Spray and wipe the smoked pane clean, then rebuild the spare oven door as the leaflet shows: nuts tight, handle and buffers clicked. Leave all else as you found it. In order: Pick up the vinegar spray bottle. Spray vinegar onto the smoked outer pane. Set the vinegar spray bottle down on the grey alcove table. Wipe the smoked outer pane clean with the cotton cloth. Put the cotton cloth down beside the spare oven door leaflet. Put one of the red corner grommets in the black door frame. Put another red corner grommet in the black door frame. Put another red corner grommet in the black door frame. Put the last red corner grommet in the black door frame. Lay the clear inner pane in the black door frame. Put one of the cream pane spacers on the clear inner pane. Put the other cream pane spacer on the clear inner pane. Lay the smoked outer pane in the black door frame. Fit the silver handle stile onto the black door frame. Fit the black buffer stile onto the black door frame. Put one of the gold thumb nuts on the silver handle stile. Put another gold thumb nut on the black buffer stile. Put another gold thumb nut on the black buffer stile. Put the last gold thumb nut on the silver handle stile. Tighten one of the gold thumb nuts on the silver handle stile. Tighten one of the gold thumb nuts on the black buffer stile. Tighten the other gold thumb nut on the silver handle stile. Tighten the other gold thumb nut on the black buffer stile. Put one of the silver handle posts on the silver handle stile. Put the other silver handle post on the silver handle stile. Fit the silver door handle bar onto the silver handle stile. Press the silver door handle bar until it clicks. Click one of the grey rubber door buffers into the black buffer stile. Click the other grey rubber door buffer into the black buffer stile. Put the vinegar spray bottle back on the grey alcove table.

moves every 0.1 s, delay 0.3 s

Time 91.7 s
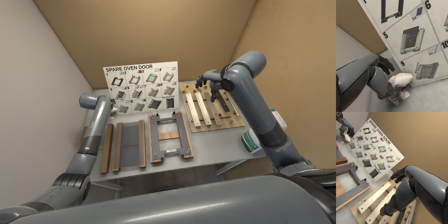C555 R542602355500600500452500588084t517496623i528597625m506597625r483597621e596601271 L405652370501600500540500408051t517487623i527420624m506420624r484420621e424611258

L514446466499521499500
L517450462499526499500
L519458458499530500500
L521470455499533500500
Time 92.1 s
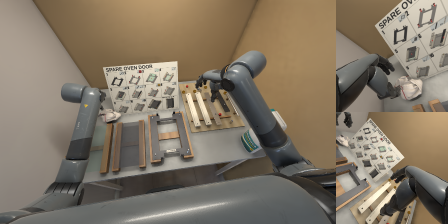C555 R542602355500600500452500588084t517496623i528597625m506597625r483597621e596601271 L409627360500600501523501403050t517487623i527420624m506420624r484420621e418611251

L523486451499536500500
L523500450499536499500
L519506459499530499500
L514506471499521499500
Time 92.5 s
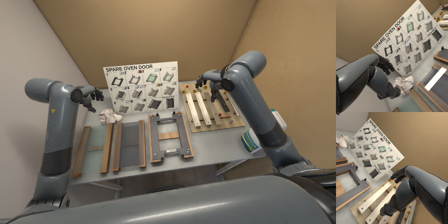C555 R542602355500600500452500588084t517496623i528597625m506597625r483597621e596601271 L418611341500600501477501403050t517487623i527420624m506420624r484420621e412611241

L507504485499511499500
hold
hold
hold
